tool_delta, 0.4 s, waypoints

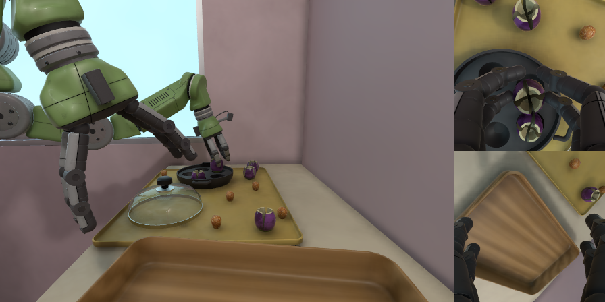R -117 95 297, 31 93 20, 68 -37 63, 126, tips 18 -74 147, 18 74 147, -18 74 147, -18 -74 147. L -22 183 781, 32 94 9, 27 0 -96, 11, tips 18 15 144, 18 -12 143, -18 -26 146, -18 26 147. Base. Camera 272, 0 20 98, 100 2 0

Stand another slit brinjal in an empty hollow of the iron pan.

L497501513500500499499t500500500i500500500m500514496r500486496 B500500500
